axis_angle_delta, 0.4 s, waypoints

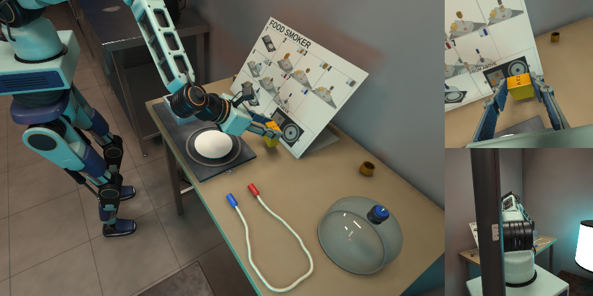R 680 -399 97, 85 8 -53, 11 -99 1, 49. Base. Camera 391 -874 586, 20 64 -74, 97 -25 4

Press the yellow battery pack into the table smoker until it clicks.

position: -1.0 10.2 11.6; rotation: 0.01 -0.01 -1.00 23.7; gripper: 3.8
